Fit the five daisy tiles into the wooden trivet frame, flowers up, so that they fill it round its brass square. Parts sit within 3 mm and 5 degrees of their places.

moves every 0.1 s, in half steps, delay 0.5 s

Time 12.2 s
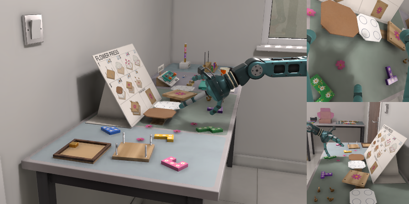C517 R541590556446554564570487570148t500416653i573542653m427542653e650543529

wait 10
Rt500506500i495497500m505497500
Rt500512500i490494500m510494500
R500500500500500498500t500511500i490494500m510494500
R502500498t500509500i491495500m509495500
R502498498500498496500t500506500i491495500m509495500
R502500498t500505500i491495500m509495500
R500500498498498496500t500505500i491495500m509495500
R502500496498498494500t500507500i491495500m509495500
R502498498498498494500t500508500i491495500m509495500
R502498496496498494500t500508500i490494500m510494500
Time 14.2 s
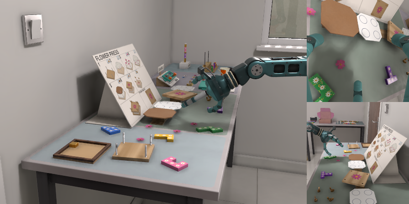C517 R542590556446555564570487570123t500430653i560535653m440535653e650544529

R502500498496498492500t500508499i490494499m510494499
R504500498494498492500t500508500i490494495m510494495
R504498498492496492500t500508500i490494490m510494490
R502500496492496492500t500509500i489494485m511494485
R502500496492496490500t500512494i490494489m510494489
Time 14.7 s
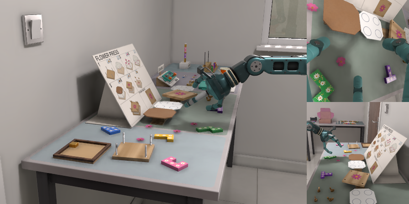C517 R542590555448559562568484572095t500440653i547527653m453527653e650544529

R502498498490498490500t500512490i497498494m503498494
R502498498488498490500t500511487i497498498m503498498
R502500496488496490500t500511489i498499499m502499499
R504500496488494490500t500508498i495497498m505497498
R504498498488496490500t500506502i487493493m513493493
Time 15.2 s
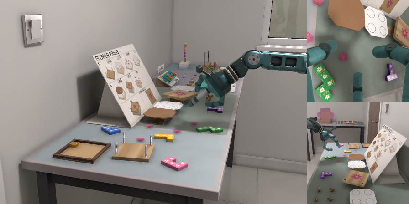C517 R543590554451567556564484575056t500455651i528516639m472516639e648544528

R502496498486494488500t500495502i499500500m501500500
R502498498484494488500t500499496
R502500498484494488500
R502500496484494486500t500503497
R504500496482492486500t500499500i499500500m501500500
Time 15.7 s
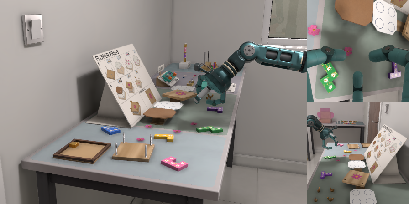C517 R544590553456576547560486579039t500471639i524514636m476514636e645544527

R504498496480492486500t500505497i490494494m510494494
R504498496480490484500t500502500i501500500m499500500
R504500496480488484500
R506500494478486484500
R508500492480484482500
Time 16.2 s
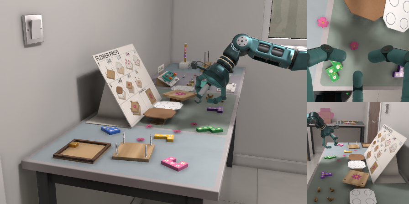C517 R545590552463587532553491584039t500470637i524514636m476514636e639545527

R512506486488478484500
R516514478494472484500
R516528478496472478500
R512542482496476474500
R508558488496484474500
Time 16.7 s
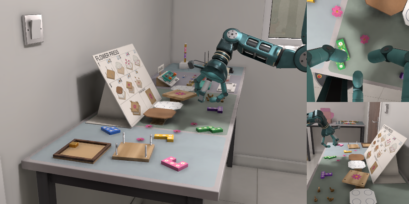C517 R547590550474596511543501590038t500472637i523514636m477514636e629546530

R504566494496492480500
R502558498498498488500
R500540500
R502520500500500500500
hold
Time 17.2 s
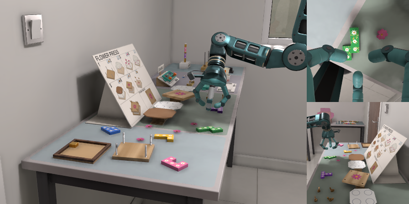C517 R551598544492600501521500598039t500472637i524514636m476514636e621546534

R500500500
hold
hold
hold
R500518500
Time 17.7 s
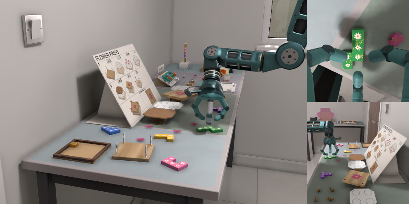C517 R552609544500600500519500598039t500472637i524514636m476514636e616545536

R500534500
R500530500
R498518500
R500508500
R500504500
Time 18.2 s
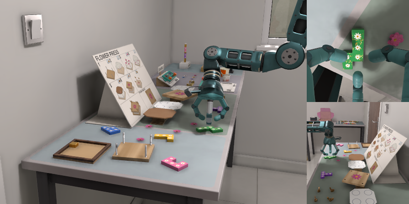C517 R552609544500600500519500598039t500472637i524514636m476514636e616545536

hold
hold
Rt500503500i498499501m502499501
Rt500505500i496498501m504498501
Ri496498500m504498500
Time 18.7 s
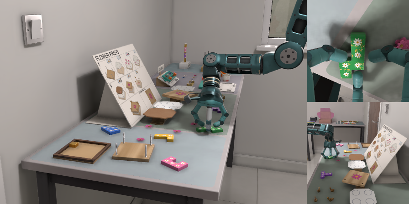C517 R552615544500600500519500598039t500472637i524514636m476514636e615545536

Rt500504500i495497500m505497500
Rt500503500i495497500m505497500
Rt500498500i495497500m501500500
Ri495497499
Ri495497499
Ri495497500
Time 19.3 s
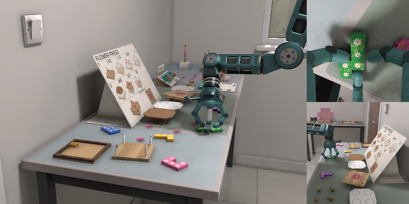C517 R552615544500600500519500598032t500476637i521512637m479512637e615545536

Rt500505498i496498497m506497497
Rt500510495i492495493m511494493
Rt500514492i488493489m514492490
Rt500510494i492495493m509494494
Rt500510495
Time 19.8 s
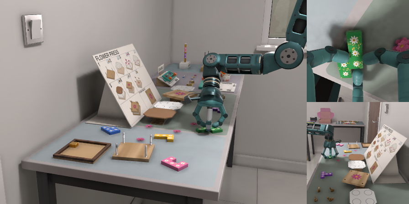C517 R552615544500600500519500598026t500475637i514508637m481511637e615545536

hold
Rt500510494
hold
R500496500
R500476500
R500450500500500502500
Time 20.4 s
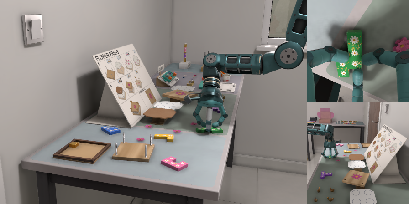C517 R552615544500600500519500598025t500475637i514508637m482511636e615545536

R500420498500500506500i493494494m509494495
R500398498502502510500t500511494i492494493m509493494
R496392494504504522500t500512493i491493492m511492493
R488396488504508532500t500513492i489492491m512491492
R474404478500516536500i489492490m512491491
R458416467496524536500i489492491m512491492
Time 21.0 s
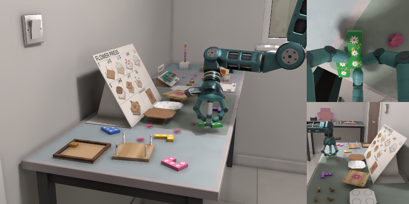C517 R552605544498600500519501598025t500475637i514508636m482511636e617545535

R443434457490532524500t500514491i489492490m511491492
R429452449482538510500i489492491m511491492
R419476445478542504500i490492491m511491492
R417494443478544504500i490492492m510491493
R419500441478542504500i490491492m510491493
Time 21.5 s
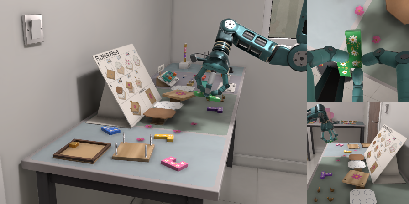C517 R547580540474596503528505596024t500474638i514508636m483510636e624546532

R421500443478542504500i490491491m510491492
R425500447478540502500i490491491m510491492
R433500451482536502500i490491492m510491492
R450502465488528500500i490491492m510491492
R470502480494518500500t500514490i491491492m510491492
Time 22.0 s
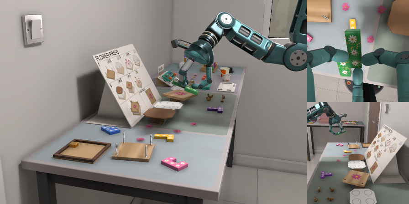C517 R526571526466594499560522577024t500474638i514508636m483510636e619545532

R486500490t500513491i493492494m508492494
Rt500511492i495493495m505493495
Ri495493496m505493496
Ri495493496m505493496
Ri495493496m505493496
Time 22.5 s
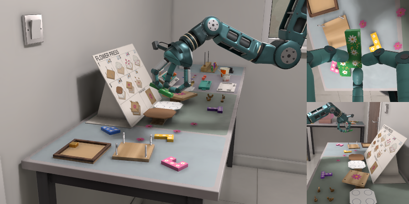C517 R509571513465594495580533550024t500474638i514508636m483510636e607543529

Ri495493495m505493496 B507500503
Rt500511493i495492495m505493496 B518500509
R496502502498500500500i494492494m505493496 B531500517
Ri494492495m505493496 B542501523
R490506502i494492495m505493496 B551501528
